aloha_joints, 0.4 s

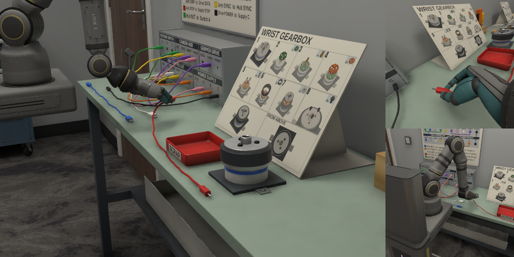R joints 28 34 -12 142 -28 -55 82, 418 -166 868, 69 41 -59, 42 -90 -13, 2, tips 14 29 104, 13 49 104, 6 38 53. Torso joints 567. Base. Camera -45 -1523 1224, 35 89 -30, 93 -38 -4
[0.482, 0.587, -0.205, 2.479, -0.485, -0.957, 1.428, 0.02, 0.014, 0.029, 0.104, 0.013, 0.049, 0.104, 0.006, 0.038, 0.053, 0.567, 0.000, 0.000, 0.000]

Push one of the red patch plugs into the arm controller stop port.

[0.126, 0.518, -0.042, 2.497, 0.395, -0.817, 1.257, 0.00, 0.016, 0.044, 0.098, 0.016, 0.034, 0.098, 0.006, 0.038, 0.052, 0.567, 0.000, 0.000, 0.000]
